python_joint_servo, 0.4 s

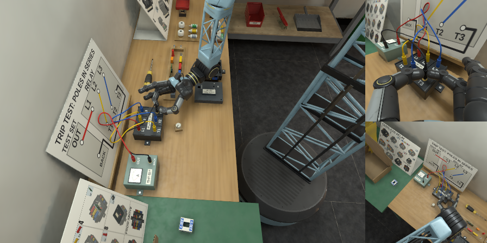R joints 67 99 -4 78 -59 -75 95, 510 -559 76, 95 -14 -28, -14 -99 -1, 5, tips 0 -16 159, 30 95 176, 0 11 161, -30 95 177. Torso joints 929. Camera 845 -87 872, -38 -37 -85, -70 71 1
arm.servo_j([1.171, 1.724, -0.063, 1.368, -1.038, -1.317, 1.656])
arm.gripper.move(0.005)
arm.move_thumb(0.000, -0.016, 0.159)
arm.move_index(0.030, 0.095, 0.176)
arm.move_middle(0.000, 0.011, 0.161)
arm.move_ring(-0.030, 0.095, 0.177)
torso.move(0.929)

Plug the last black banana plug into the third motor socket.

arm.servo_j([1.171, 1.724, -0.063, 1.368, -1.038, -1.315, 1.657])
arm.gripper.move(0.007)
arm.move_thumb(0.000, -0.018, 0.159)
arm.move_index(0.030, 0.094, 0.176)
arm.move_middle(0.000, 0.012, 0.161)
arm.move_ring(-0.030, 0.094, 0.177)
